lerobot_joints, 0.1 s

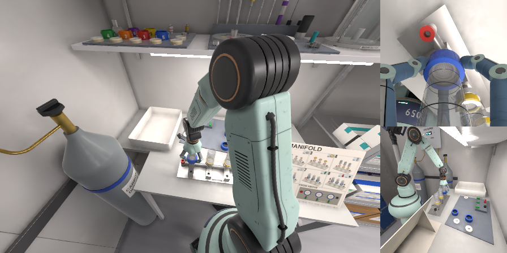R joints 5 19 127 1 29 92, 378 -30 110, 0 1 -100, -14 -99 -1, 51, tips 0 -34 146, 30 17 146, -29 16 145. Torso joints 318. Base. Camera 40 170 724, 63 -35 -69, -48 -87 0
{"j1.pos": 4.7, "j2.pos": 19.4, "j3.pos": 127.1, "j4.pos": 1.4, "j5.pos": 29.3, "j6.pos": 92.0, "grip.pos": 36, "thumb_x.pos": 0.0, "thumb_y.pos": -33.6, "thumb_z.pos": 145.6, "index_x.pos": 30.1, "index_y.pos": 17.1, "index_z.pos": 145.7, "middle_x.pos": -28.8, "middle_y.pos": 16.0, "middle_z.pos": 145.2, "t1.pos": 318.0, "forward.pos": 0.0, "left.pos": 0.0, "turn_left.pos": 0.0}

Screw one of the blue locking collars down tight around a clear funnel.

{"j1.pos": 4.7, "j2.pos": 19.3, "j3.pos": 127.2, "j4.pos": 1.0, "j5.pos": 29.0, "j6.pos": 118.4, "grip.pos": 25, "thumb_x.pos": 0.0, "thumb_y.pos": -1.2, "thumb_z.pos": 130.0, "index_x.pos": -8.2, "index_y.pos": -7.6, "index_z.pos": 120.5, "middle_x.pos": 7.5, "middle_y.pos": -5.8, "middle_z.pos": 123.1, "t1.pos": 318.0, "forward.pos": 0.1, "left.pos": -0.1, "turn_left.pos": 0.0}
